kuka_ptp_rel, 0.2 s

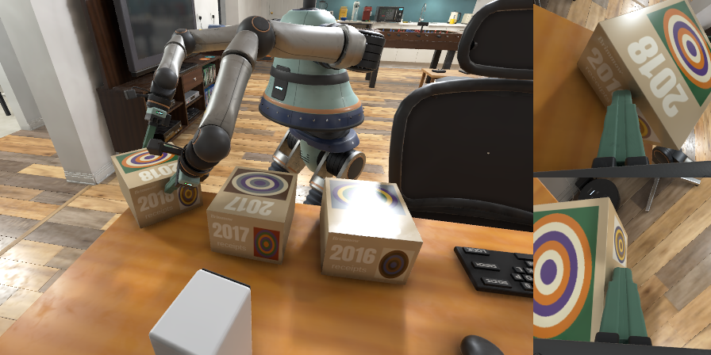R joints 86 28 -102 88 -118 52 77, 582 -69 816, 50 22 -84, -1 -97 -26, 0. L joints 100 -17 135 71 105 79 -81, 579 157 820, 24 -66 -71, -44 -73 53, 0. Torso joints 275. Camera 710 755 1203, -49 -70 -52, -83 56 2

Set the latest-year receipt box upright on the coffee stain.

R: PTP_REL {A1 0.22, A2 -0.73, A3 0.31, A4 -0.23, A5 0.15, A6 0.58, A7 0.25}
R: GRIP(0.2)
L: PTP_REL {A1 0.67, A2 -0.88, A3 0.12, A4 0.76, A5 0.14, A6 -0.06, A7 0.30}
L: GRIP(0.6)
